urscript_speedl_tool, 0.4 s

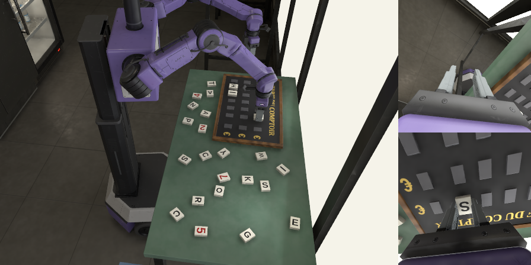R 274 1040 1117, 0 100 -1, 16 1 99, 32. L 276 1013 1565, 0 100 0, 24 0 -97, 41. Base. Camera 1896, 0 72 70, 100 -1 0

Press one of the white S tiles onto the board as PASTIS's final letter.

speedl(in_tool([-0.001, -0.001, 0.038, 0.00, 0.00, 0.00]), a=5) # right
rq_move(255) # right
speedl(in_tool([0.000, 0.000, 0.000, 0.00, 0.00, 0.00]), a=5) # left
rq_move(144) # left
set_base([0.000, 0.000, 0.000])
